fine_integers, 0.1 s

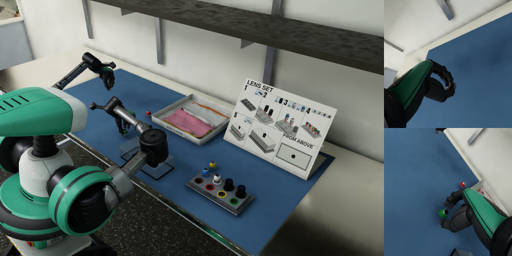R 508 216 48, 3 3 -100, 87 50 4, 36, tips 15 21 124, 24 72 126, 6 73 125, -10 41 66, -21 40 59. L 655 513 119, 4 3 -100, -88 -47 -5, 16, tips 15 -30 124, 24 -59 125, 6 -62 125, -10 -43 56, -22 -42 51. Base. Camera -241 -873 906, 62 55 -55, 66 -75 0
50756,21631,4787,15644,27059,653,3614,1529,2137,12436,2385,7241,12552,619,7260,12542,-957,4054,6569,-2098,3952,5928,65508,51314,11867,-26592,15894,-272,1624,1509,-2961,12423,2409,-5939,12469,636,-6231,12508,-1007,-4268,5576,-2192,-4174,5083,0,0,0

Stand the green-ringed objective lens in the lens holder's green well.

50775,21642,4159,15646,27054,662,3704,1512,2113,12406,2385,7316,12537,623,7299,12515,-959,4053,6575,-2164,3949,5938,65507,51297,11896,-26588,15892,-272,120,1649,-4067,12119,2344,-5405,12293,631,-5694,12300,-1019,-4291,5543,-2130,-4089,5143,-15,-6,0
